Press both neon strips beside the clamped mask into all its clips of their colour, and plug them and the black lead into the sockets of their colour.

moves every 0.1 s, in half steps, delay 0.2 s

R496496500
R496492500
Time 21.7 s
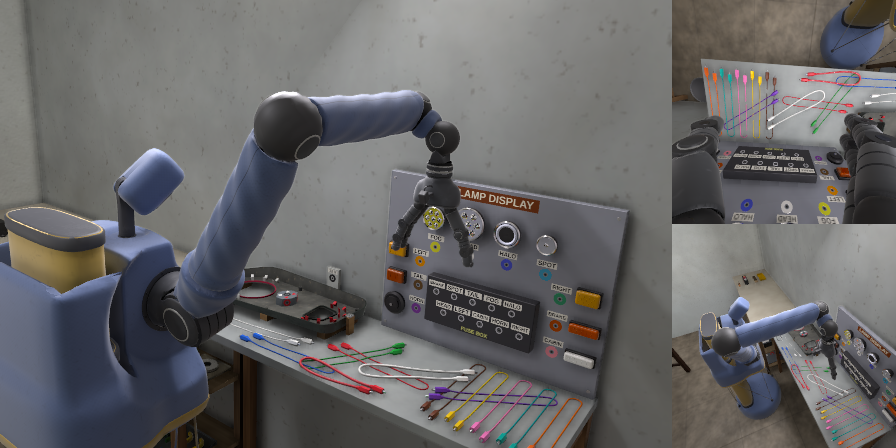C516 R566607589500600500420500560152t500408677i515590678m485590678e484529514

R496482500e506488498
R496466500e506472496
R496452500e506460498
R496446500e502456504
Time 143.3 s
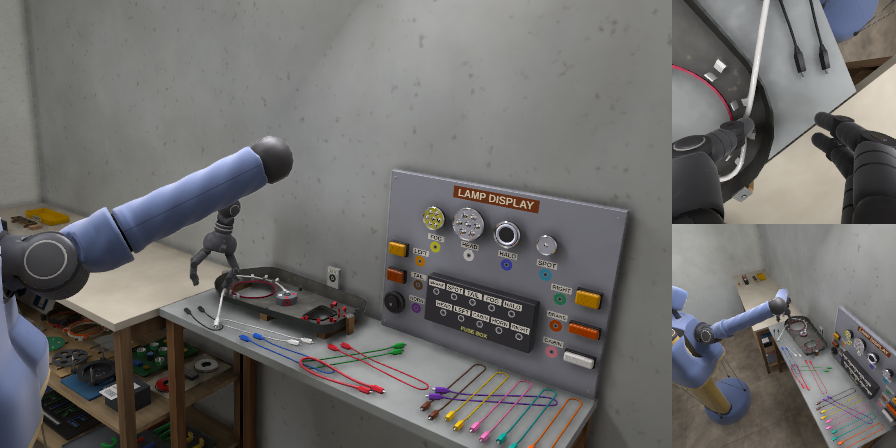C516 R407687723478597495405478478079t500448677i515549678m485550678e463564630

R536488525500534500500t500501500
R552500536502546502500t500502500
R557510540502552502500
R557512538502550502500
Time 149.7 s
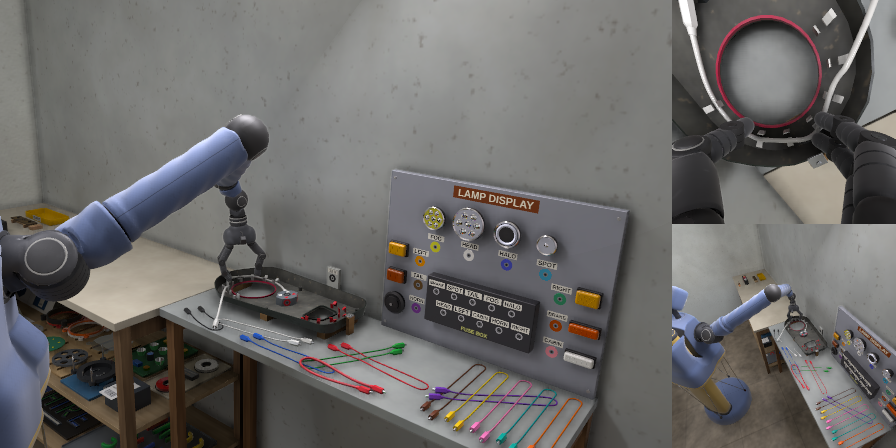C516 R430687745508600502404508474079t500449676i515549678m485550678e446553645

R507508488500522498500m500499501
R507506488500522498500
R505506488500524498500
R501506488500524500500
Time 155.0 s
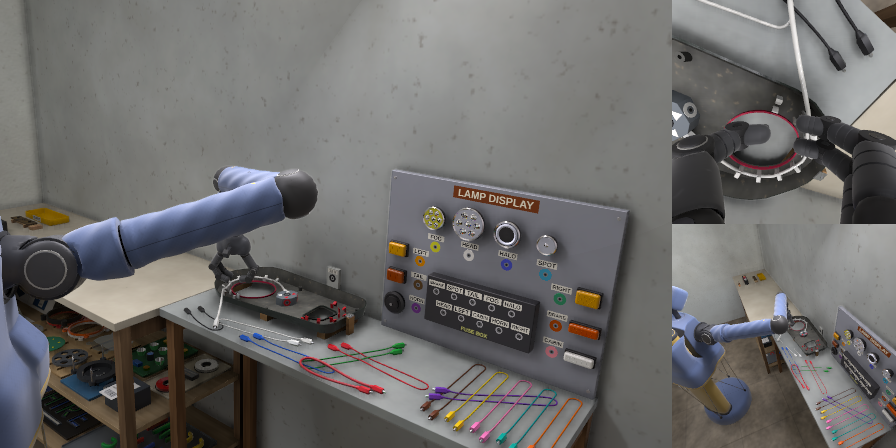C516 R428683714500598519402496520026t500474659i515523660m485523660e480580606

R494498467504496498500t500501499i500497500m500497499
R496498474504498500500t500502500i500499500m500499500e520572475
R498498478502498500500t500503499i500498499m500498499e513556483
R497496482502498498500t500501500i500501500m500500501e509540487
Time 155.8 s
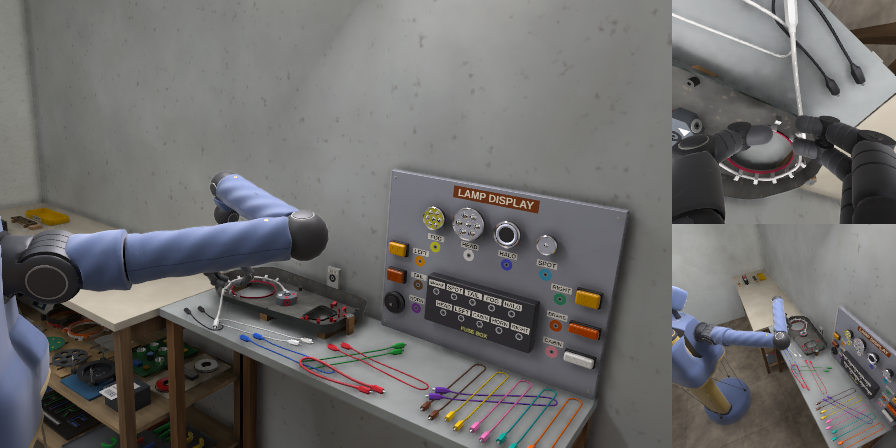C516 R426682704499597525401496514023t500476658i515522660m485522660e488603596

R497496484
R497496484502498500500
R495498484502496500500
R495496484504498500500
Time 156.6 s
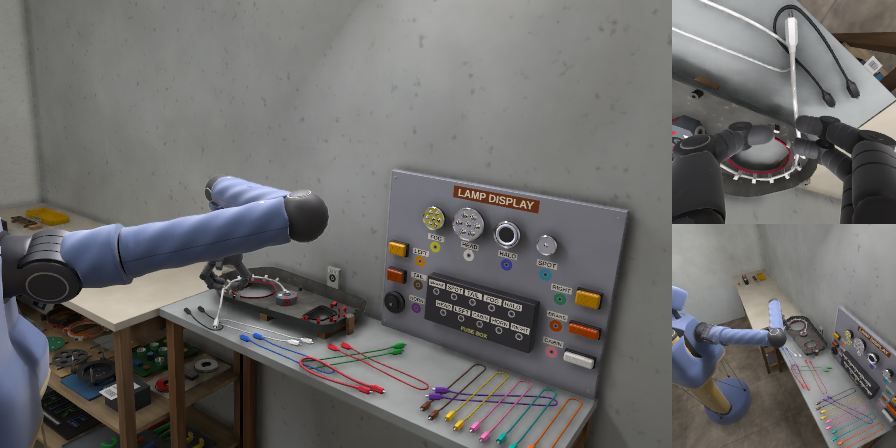C516 R425682698500596529401497511023t500476659i515522660m485522660e488589587

R497496482504498498500
R495496484
R495496484502496500500
R494500471506494500500
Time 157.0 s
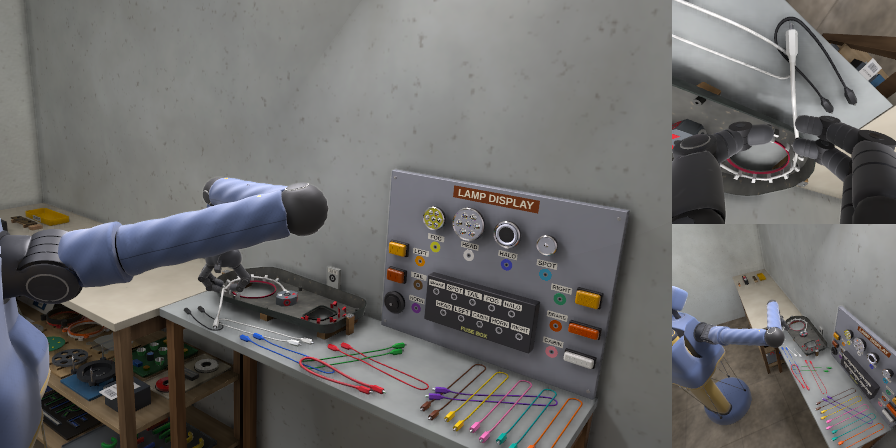C516 R424682694500595532401497510023t500476659i515522660m485522660e487583582

R489506437512492497500
R483512406516490495500
R483522406516490497500
R486532423512492499500
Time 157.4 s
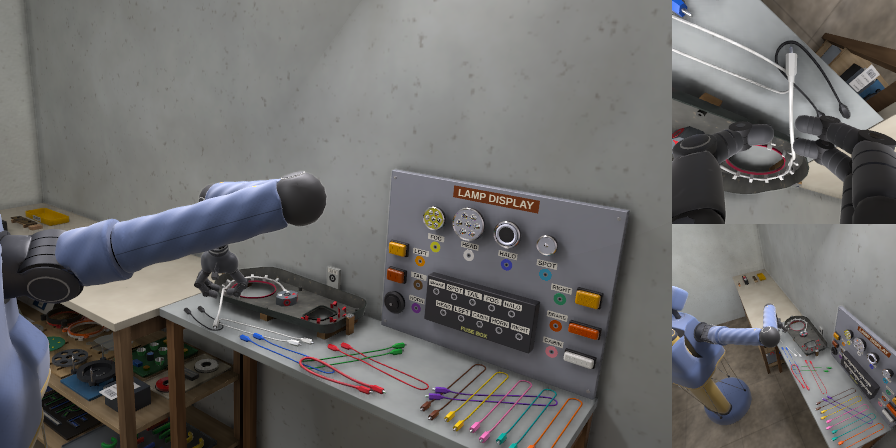C516 R423684685500593537400498505023t500476659i515522660m485522660e486575573

R490532447508494499500
R494522469504496500500
R497510484
hold
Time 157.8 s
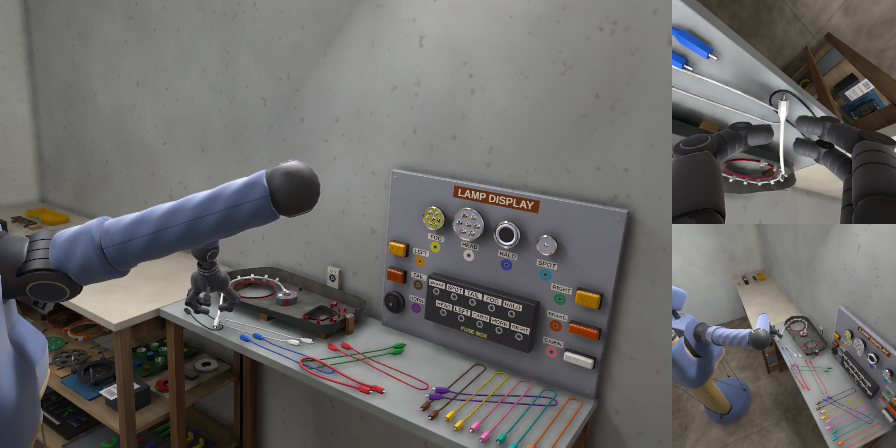C516 R420691670500589545400500499023t500476659i515522660m485522660e483566558

hold
hold
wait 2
R498498500
R496498502
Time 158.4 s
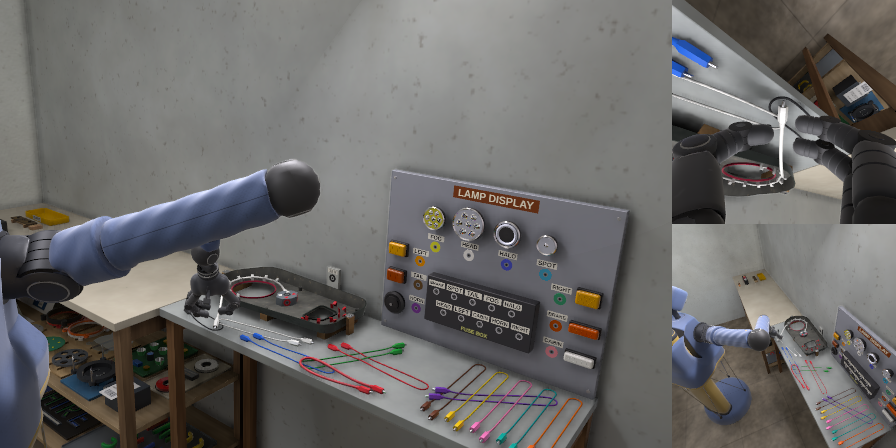C516 R420691669499589545400500499023t500476659i515522660m485522660e483566556

hold
hold
hold
R500502502494500500500
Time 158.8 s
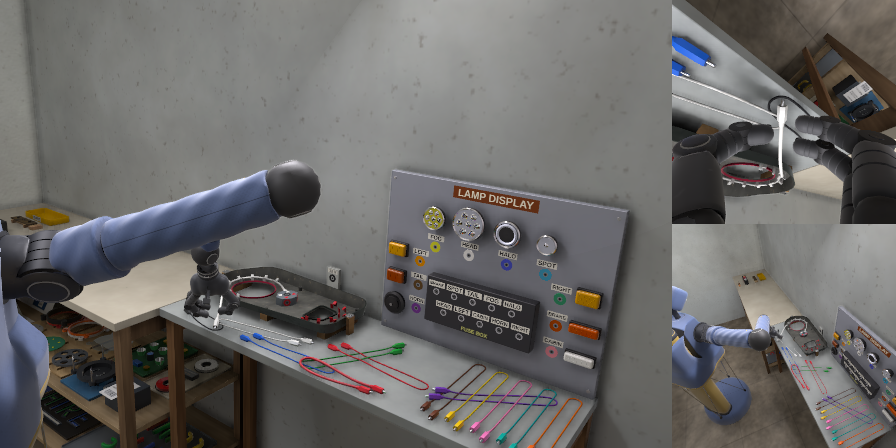C516 R420692670499589545400499499023t500476659i515522660m485522660e483566557

R499508508486500499500
R501518516476500498500
R500526522472500498500
R499528518478500498500
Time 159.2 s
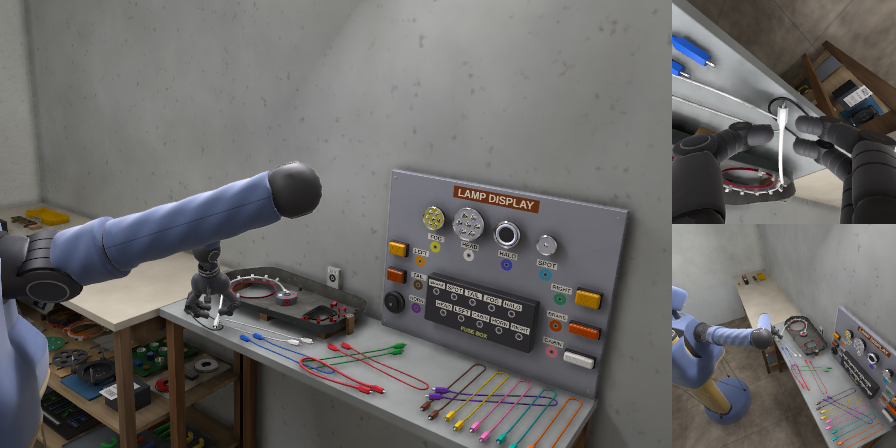C516 R420693671499592539400500499023t500476659i515522660m485522660e484568561

R499524512486502499500
R498516504
R498510500498500500500
R498502500
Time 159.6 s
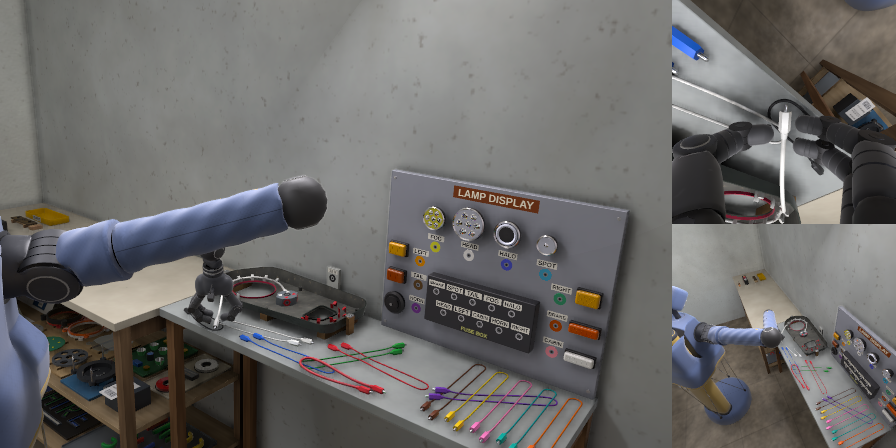C516 R421700674500597525400500499023t500476659i515522660m485522660e487578575

hold
hold
hold
R498502500t500505500i500496500m500495500
R496506502
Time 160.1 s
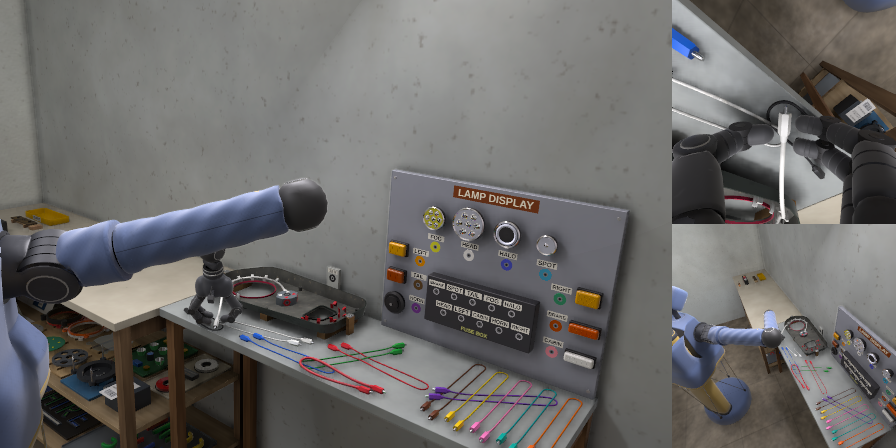C516 R421701675499597525400500499023t500476659i515522660m485522660e487579577

R496504502t500505500i500495500
Rt500504500i500495500m500495500
Ri500496500m500495500
Rt500503500i500495500m500495500
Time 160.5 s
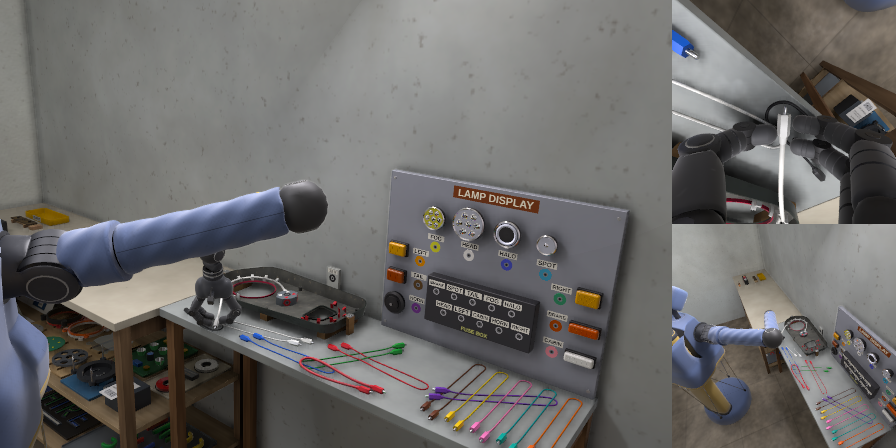C516 R421702675499597525400500499015t500481659i515518660m485518660e487581578

Rt500504499i500495500m500495500
Rt500499499i500501500m500495500
Rt500502498i500499499m500498499
Ri500498499
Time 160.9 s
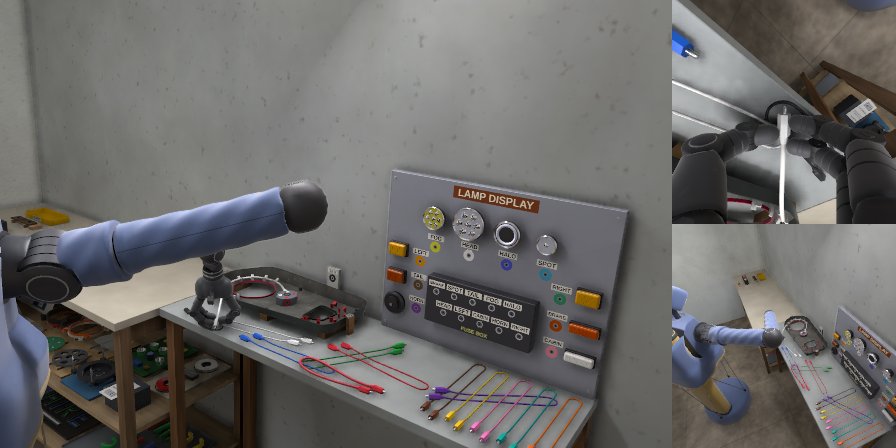C516 R421702675499597525400500499008t500483659i515514660m485513660e487581578

Rt500503499
hold
R498494500
R498490500
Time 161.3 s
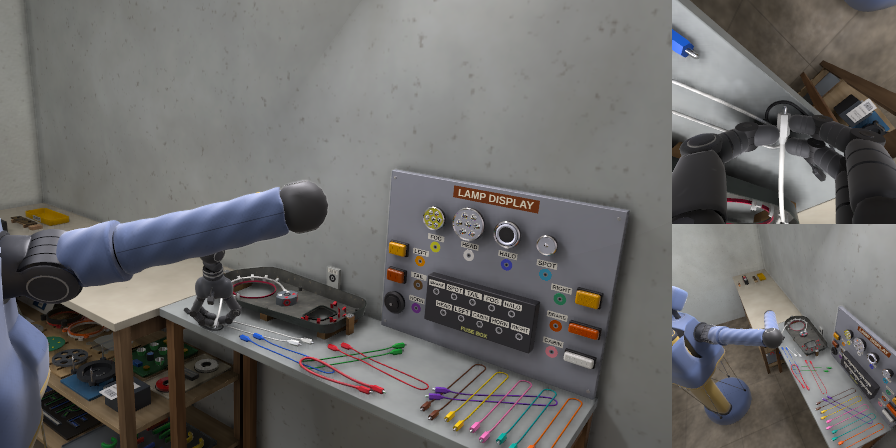C516 R421702675499597525400500499007t500483658i515514660m485512660e487581578

R498488498
R498488498
R498492498
hold
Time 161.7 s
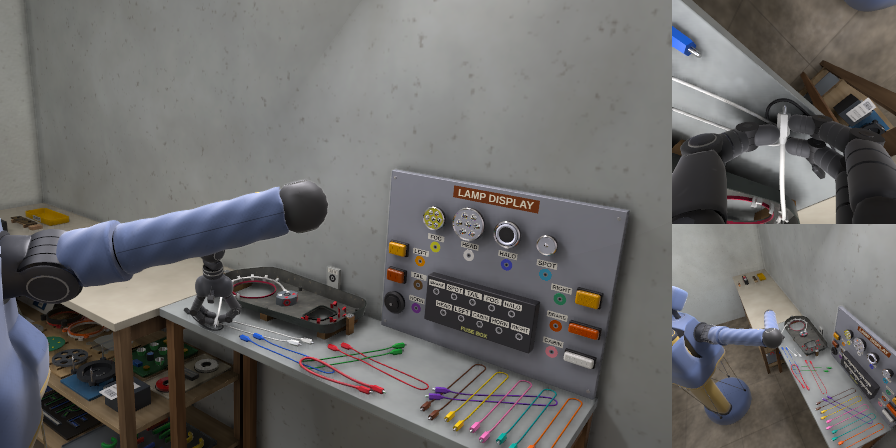C516 R421701675499597525400500499007t500484659i515514660m485513660e487580578

hold
R498490500t500503499i500497499m500497499
R498484500
R498480502
R498476502
